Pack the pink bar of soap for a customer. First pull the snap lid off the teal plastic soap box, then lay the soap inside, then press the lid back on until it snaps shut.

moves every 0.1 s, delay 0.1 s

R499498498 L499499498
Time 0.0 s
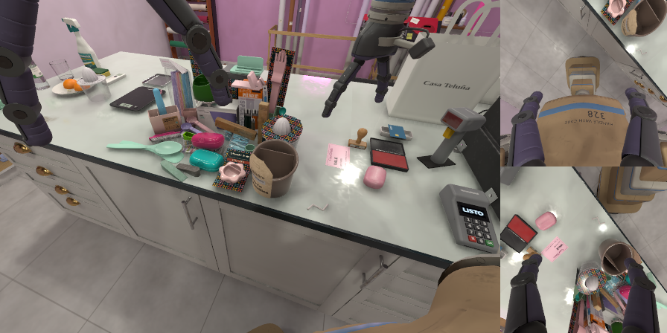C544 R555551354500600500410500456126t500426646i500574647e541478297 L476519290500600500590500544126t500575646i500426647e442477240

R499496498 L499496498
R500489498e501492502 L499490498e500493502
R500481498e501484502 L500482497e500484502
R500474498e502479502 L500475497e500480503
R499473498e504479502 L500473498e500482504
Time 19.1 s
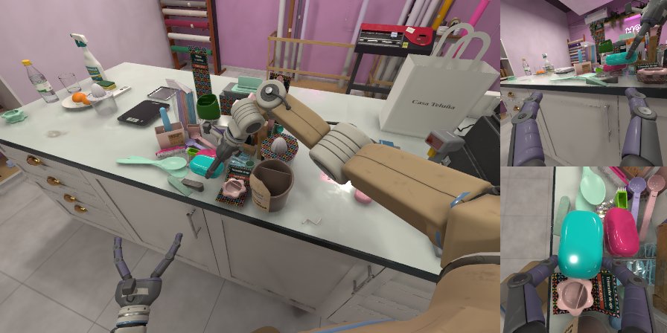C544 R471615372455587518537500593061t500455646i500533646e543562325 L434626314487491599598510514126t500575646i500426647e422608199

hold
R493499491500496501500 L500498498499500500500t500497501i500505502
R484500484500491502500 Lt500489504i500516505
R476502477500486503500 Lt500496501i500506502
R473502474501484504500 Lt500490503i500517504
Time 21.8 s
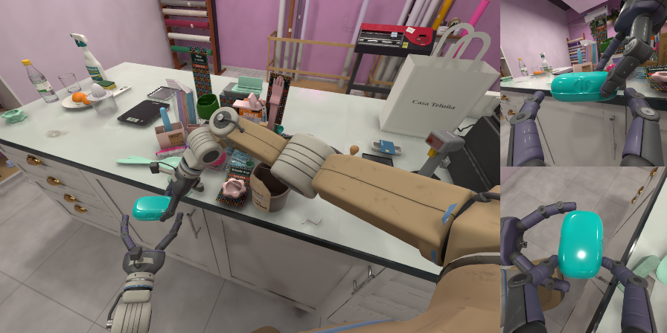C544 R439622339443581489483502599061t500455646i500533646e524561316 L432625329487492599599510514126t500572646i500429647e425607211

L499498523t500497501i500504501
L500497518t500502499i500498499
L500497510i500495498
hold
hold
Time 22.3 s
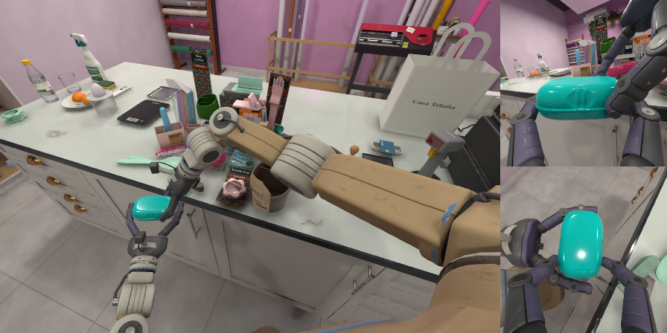C544 R439622339443581489483502599061t500455646i500533646e524561316 L431625339489491599599509512121t500570646i500432647e427606220

Lt500494500i500505500
L500498499t500486500i500512500
Lt500488500i500511500
Li500501500
Lt500491503i500521503
Lt500474502i500547498
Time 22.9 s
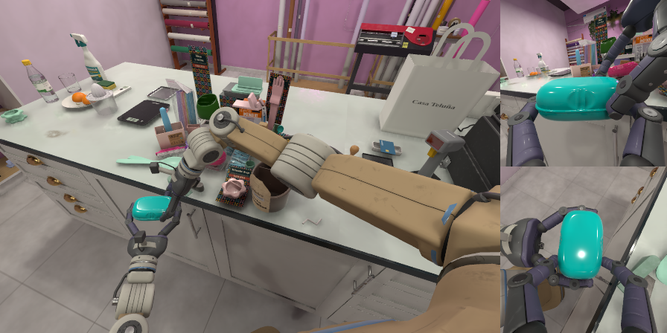C544 R439621339443581489483502599061t500455646i500533646e524561316 L431625339489491599599509512105t500560646i500438647e427606220

Lt500460498i500565488
L501498499i500562488
Lt500457495i500564485
hold
Li500565484
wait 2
R503498498t500539490i500449475
R504498499t500542488i500447472 Lt500459496i500564485
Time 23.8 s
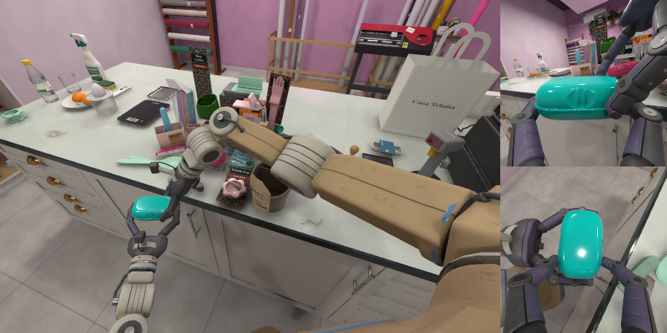C544 R439621339443581489483502599061t500455646i500533646e524562316 L431625339489491599599510512099t500558646i500441647e427606220

R505499499i500446472
R506499499
R508498499 Lt500459496i500562486
R508498499
R507497500 Lt500460497i500558488
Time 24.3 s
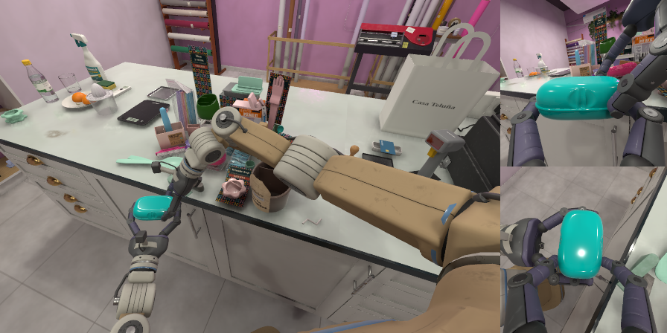C544 R440621339442581489483502599060t500455646i500532646e525563316 L432625339489491599599509512098t500558646i500443648e427606220

R506496500 Lt500463498i500553490
R505495500 Lt500466499i500548493
R506494500 Lt500469499i500544494
R507496500 Lt500504499i500473503
R507496500 Lt500517498i500457505
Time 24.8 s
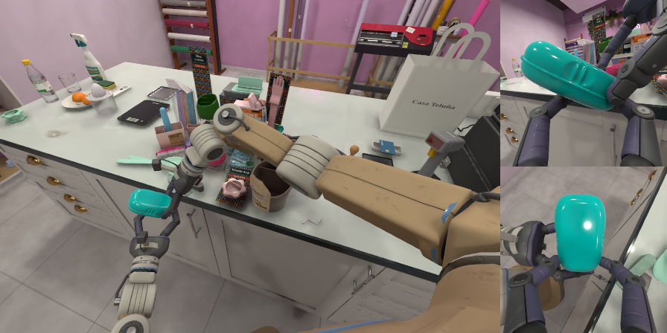C544 R441619339442580488483502599056t500457645i500530646e527563317 L433625339490492599599510511037t500542647i500488642e427606220

R506496500 Lt500516498
L498498499500500499500t500510498
hold
Lt500501500
Lt500499501
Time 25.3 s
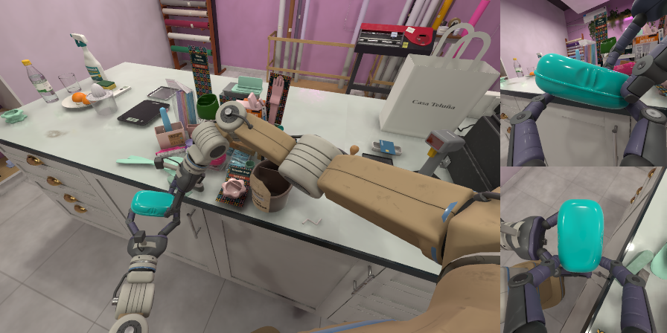C544 R443618339443581489484502599056t500457645i500530646e527563318 L431625339489491599599509512098t500561645i500446647e426606220

Lt500496501i500499500
Lt500500501i500493500
Lt500511501i500484500
hold
Lt500507500
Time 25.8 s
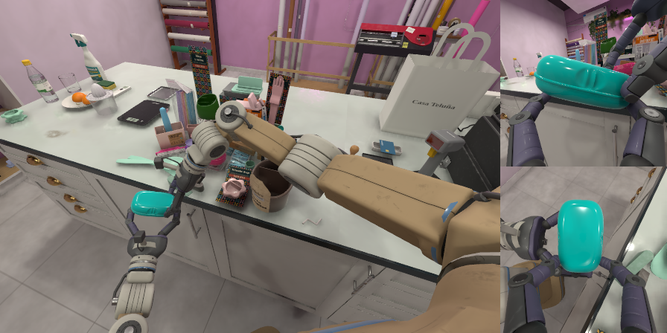C544 R443618339443581489483502599056t500457645i500530646e527563318 L431625339489491599599509512108t500564646i500439647e426606220

hold
hold
hold
hold
L501498499500500501500
L501495499499499506500
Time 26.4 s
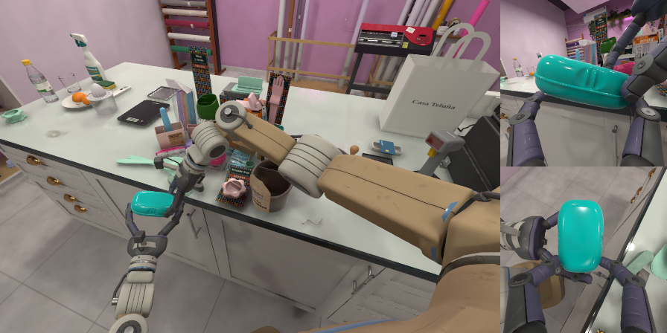C544 R443618339443581489483502599056t500457645i500530646e527563318 L431625339489491599599509512124t500571646i500430647e426606220

L501493498498498511500
L502492498498497513500
L502491498498497513500
L502491498498497513500
L502492498498497513500
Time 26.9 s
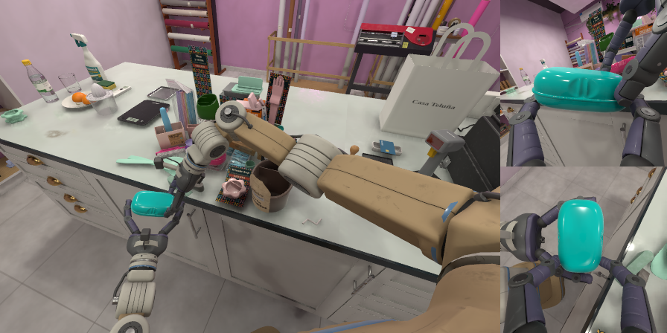C544 R443618339443581489483502599056t500457645i500530646e527563318 L432622338486493599595529515124t500571646i500430647e425606220

L502494498498498508500
L501496499
hold
hold
L501496499
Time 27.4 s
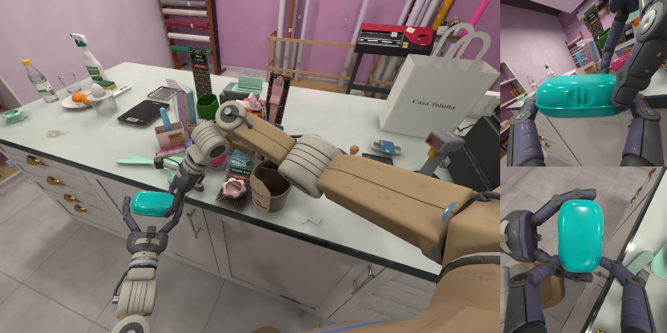C544 R443618339443581489483502599056t500457645i500530646e527563318 L432620338485494599591538517124t500571646i500430647e425605220

L501494499501500501500t500494500i500506500
L501495499t500487500i500512500
Li500512500
Lt500492500i500504500
Lt500499502i500510502
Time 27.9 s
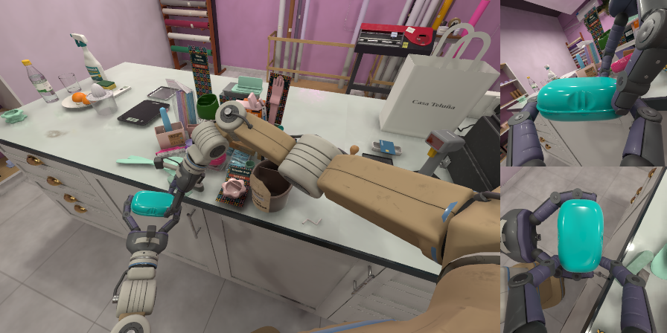C544 R443618339443581489483502599056t500457645i500530646e527563318 L432619338485493599591539517105t500561646i500439646e425605220

Lt500482503i500536500
Lt500465500i500558491
Lt500457498i500563487
Lt500456496i500564484
Lt500457495i500565484
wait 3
Lt500459497i500564485
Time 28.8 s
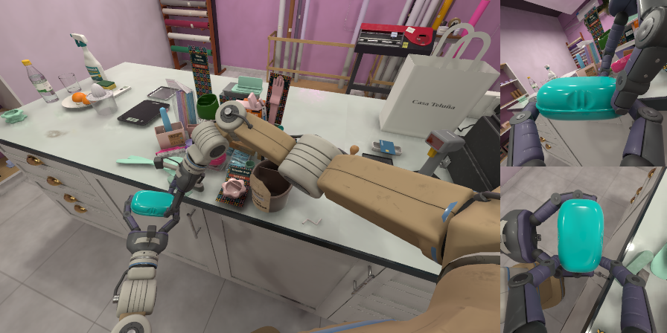C544 R443618339443581489484502599057t500457645i500531646e527563318 L432619338484493599591539517101t500559646i500442647e425605220

Lt500461497i500562486
Lt500462497i500560487
Lt500463498i500559488
Rt500531493i500458481 Lt500464498i500558489
Rt500511499i500484496 Li500557489
Rt500499500i500501500
Rt500497500i500503500
Rt500496500i500504500
Rt500491500i500517500
Ri500515500
Rt500498501i500510500
Rt500505501
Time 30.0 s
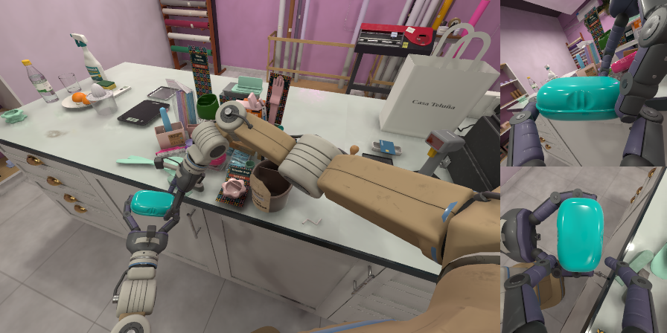C544 R443618339443581489483502599081t500447645i500545647e527563318 L432619338485493599591538517100t500559646i500441647e425605220

R499499495500499500500
R498499492501498499500t500507500i500495500
R498499493
hold
Ri500495500
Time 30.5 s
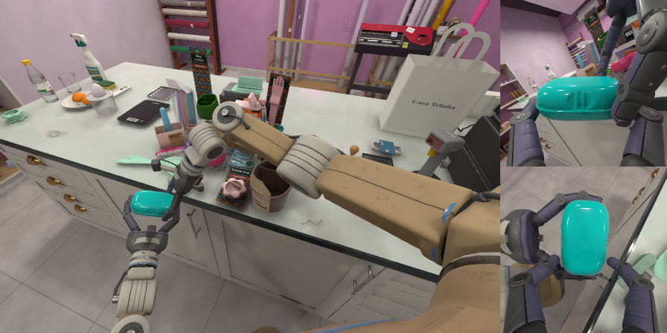C544 R442618338444582488482501598073t500455646i500544647e526563317 L432619338485493599591538517100t500559646i500441647e425605220

R502498499i500495500
Rt500502500i500495500
Rt500504500i500495500
Rt500505500i500500499
Rt500505500i500501500
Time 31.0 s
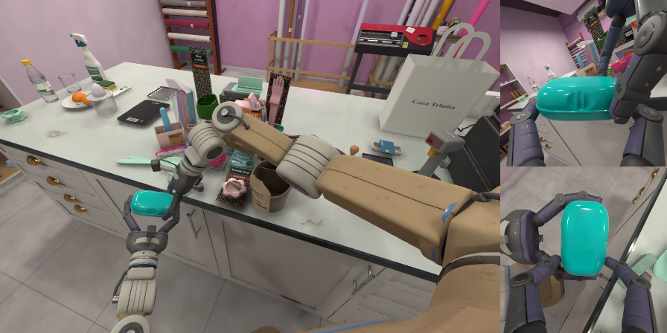C544 R442618338444582488482501598065t500459646i500540647e526563317 L432619338485493599591538517100t500559646i500441647e425605220

Rt500507499i500489498
Rt500521496i500465491
Rt500535489i500448478
Rt500539486i500445473
Rt500541485i500444472
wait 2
R502498498
R503497498
R504496499
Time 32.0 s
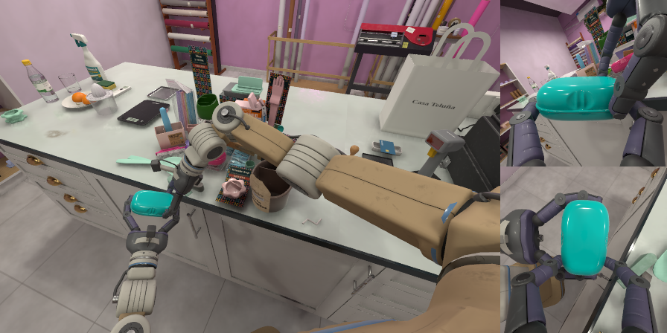C544 R442618338444582488482501598059t500462646i500537646e526563317 L432619338485493599591538517100t500559646i500441647e425605220

R504496499
R504495499
R505495499500500500500
R505494499
R505494499 Lt500465499i500556490
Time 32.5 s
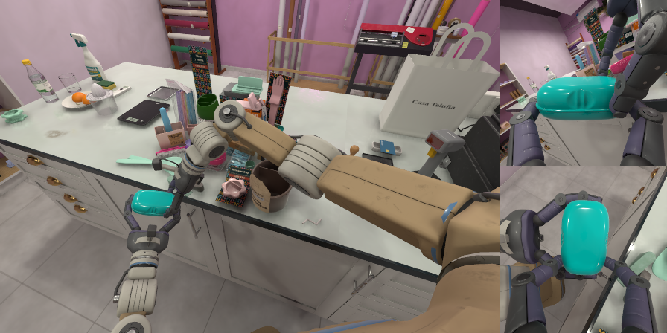C544 R443617338443582488482502598058t500462646i500537646e528564318 L433618338485492599591538517100t500559646i500442647e425605220

R505494500 Li500554490
R504495499
R504495499
R504496499 Lt500466499i500554491
R503496499
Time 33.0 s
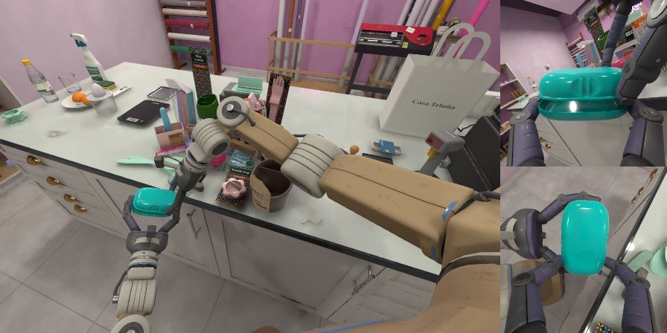C544 R445616338444582488482501598059t500462645i500537646e529564318 L432619338485493599591538517101t500559646i500442647e425605220

R503496498
R503496498
R503496499
R502495499
R502496498
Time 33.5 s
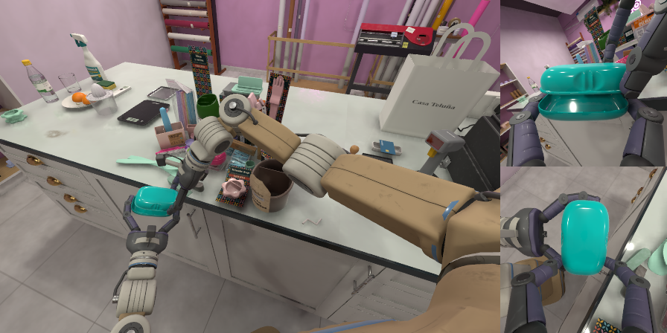C544 R446614338444582488482501598059t500462645i500537646e530563319 L432619338485493599591538517101t500559646i500442647e425605220

R502497498
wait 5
R500498498
hold
hold
hold
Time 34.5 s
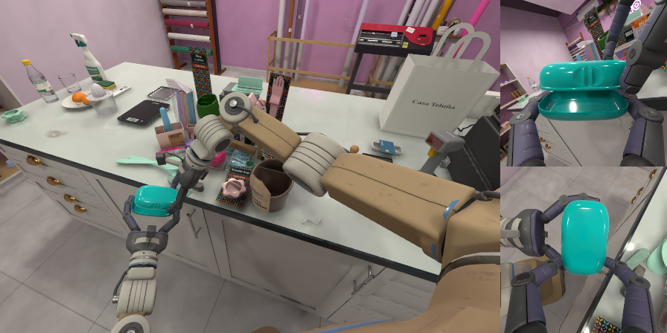C544 R446614338444582488482501598059t500462645i500537646e530563319 L432619338485493599591538517101t500559646i500442647e425605220

R510490498e507496506
R521482496501498499500e518493512
R536484490502496498500e535493518
R547493483502494497500e547495519
R553500478501493496500e551495516
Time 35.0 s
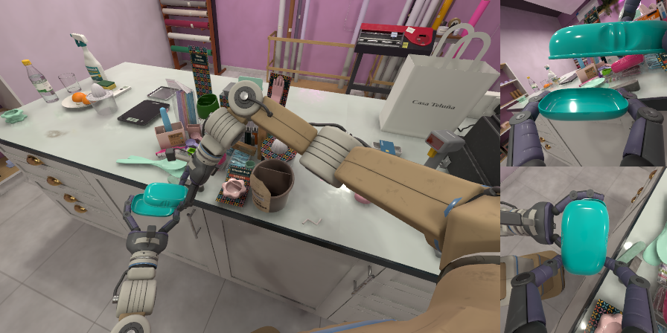C544 R456609336445583489479499598059t500462645i500537646e538562323 L432619338485493599591538517101t500559646i500442647e425606220

R555501478501492495500e549492512 L502499498
R555500478501492495500e548489509 L507500496499502498500
R554499479501493495500e548485506 L513502493499505497500
R553500479501493495500e547480504 L517503490500507496500
R552499479501492496500e546476501 L520504489500508496500
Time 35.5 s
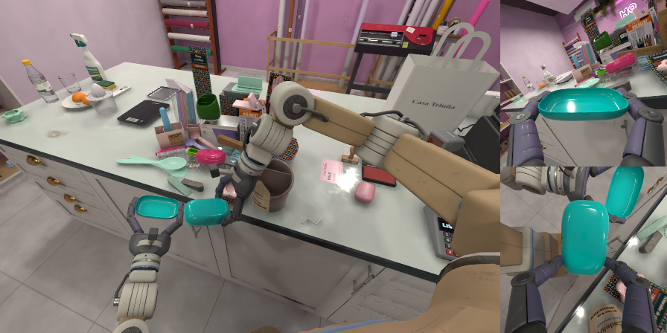C544 R484609326453587486467498594059t500462645i500537646e564558329 L436620337489494599592536512101t500559646i500442647e424606218

R553499479501492496500e546475497 L522504488500508496500
R554499479501492495500e546474493 L523504488500509495500
R554499481502493495500e543472490 L523505488499509495500
R553499487502493495500e541476486 L521505488499509495500
R552499499501492495500e537485483 L522504488500509495500
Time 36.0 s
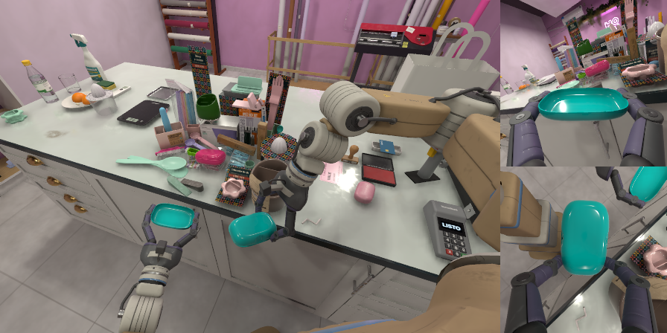C544 R515610316463591484454497589059t500462645i500537646e593543326 L449623331505495600596527496101t500559646i500442647e422607214

R551499512501491495500e532488483 L522505488500509495500
R546500526502492496500e524486487 L522505489500508495500
R540499535502493496500e514484493 L521505489499508496500
R536498541502494496500e505480497 L522504489499509495500
R535499542502494495500e499482502 L522506488500509495500
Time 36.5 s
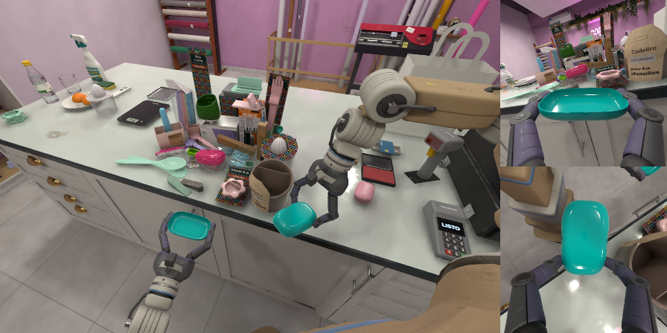C544 R536610328470594482443498582059t500462645i500537646e604537320 L460626326518495598597520483101t500559646i500442647e422607212

R535499543503494495500e493482504 L522505488500509495500
R535499541503494495500e489482506 L522504488500509496500
R535499542503494496500 L522504488500509495500
R535501543503493496500 L522505488499508495500
R531510538503494495500 L522505489499508495500
